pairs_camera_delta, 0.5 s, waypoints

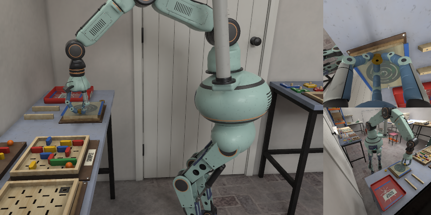R -341 10 1151, -2 94 35, -74 -24 63, 21, tips 0 -18 146, 15 11 146, -17 8 147. Base. Camera 457, 2 -94 -34

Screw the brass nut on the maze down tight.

position x=-2 y=+1 z=-2 rotation rx=-1.2 ry=+59.1 rz=+22.2 grip=-15 thumb thumb_x=+0 thumb_y=+8 thumb_z=-4 index index_x=-8 index_y=-6 index_z=-4 middle middle_x=+13 middle_y=-5 middle_z=-6 | base forward=+0 left=+0 turn_left=+0.0
